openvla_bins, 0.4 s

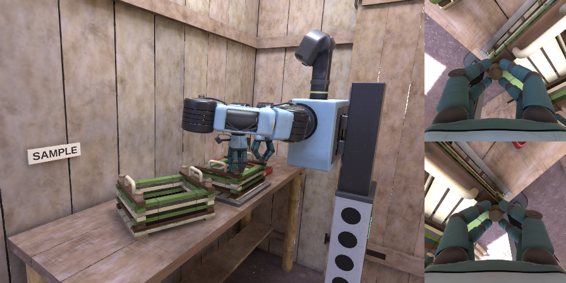R 231 74 1247, -3 98 19, 98 0 19, 12, tips 19 -14 131, 19 14 131, -19 14 131, -19 -13 131. L 95 104 1050, -4 98 19, -19 -19 96, 12, tips 19 14 131, 19 -14 131, -19 -14 131, -19 14 131. Base. Camera 437, 4 -98 -19

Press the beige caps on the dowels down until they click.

130 116 120 128 128 128 31 128 128 128 128 128 128 128 128 128 128 128 128 134 116 127 128 128 128 33 128 128 128 128 128 128 128 128 128 128 128 128 128 128 128
